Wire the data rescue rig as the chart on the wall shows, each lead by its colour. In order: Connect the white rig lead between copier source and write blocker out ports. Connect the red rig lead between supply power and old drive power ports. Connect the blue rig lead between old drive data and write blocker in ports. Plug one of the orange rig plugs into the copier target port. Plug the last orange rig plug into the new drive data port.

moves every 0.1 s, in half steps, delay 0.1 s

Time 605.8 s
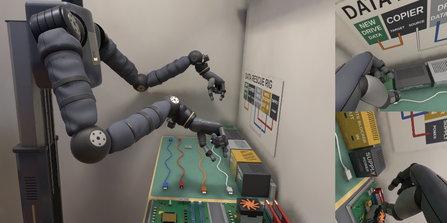C513 R547586444533578447593485534016t515525625i515568625m506544574r490540566l478539559e458561398 L564560561501597475402496481016t515475625i515432625m506456574r490460566l478461560e469545588

R522528526501512504500 L498564527534516500500
R522528523501514504500 L497566525533516499500
R521528521500514506500 L496566524533514499500
R520526520501514507500 L497564525533514499500
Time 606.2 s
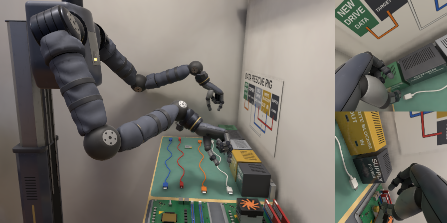C513 R551592449525579445596488525016t515525625i515568626m506544574r490540566l478539559e462563409 L564574568499600499400499493016t515475625i515432625m506456574r490460566l478461560e466546590

R518526519501514507500 L497564523535512499500
R517526517501514507500 L497564523535510499500
R514526517501512507500 L497564520534508497500
R513526513501512507500 L497564520537508497500
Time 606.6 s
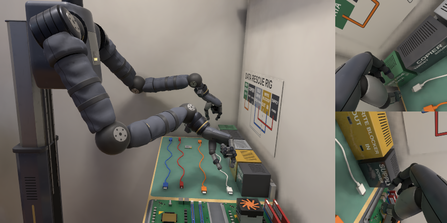C513 R555598453514581443599493515016t515525625i515568626m506544574r490540566l478539559e467564419 L563588574500597525400500501016t515475625i515432625m506456574r490460566l478461560e464548590

R511524509501514507500 L497564517537506497500
R510526507501514507500 L498562513537506497500
R507522504500510506500 L499554510530504499500
R503516503499508504500 L499540507521502499500
